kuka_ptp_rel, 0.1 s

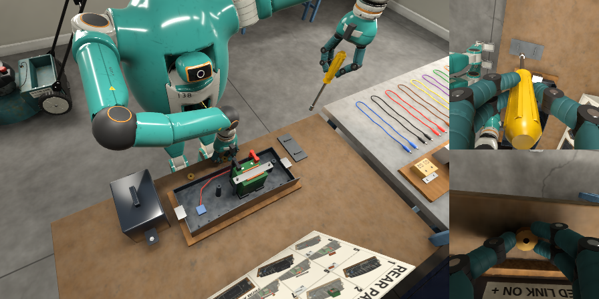R joints 94 28 -95 107 83 -67 1, 335 19 18, 0 3 -100, -13 99 3, 15, tips 0 -16 144, 12 15 145, -12 17 146. L joints 109 87 -72 103 -64 106 54, 391 318 364, 0 0 -100, 99 16 0, 13, tips 0 16 145, 12 -12 145, -12 -16 146. Torso joints 486. Base. Camera 704 -227 742, -46 31 -83, 47 88 6

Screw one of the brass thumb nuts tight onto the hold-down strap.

R: GRIP(0.0)
R: SET_thumb({thumb_x 0.0, thumb_y 1.0, thumb_z 0.0})
L: GRIP(0.0)
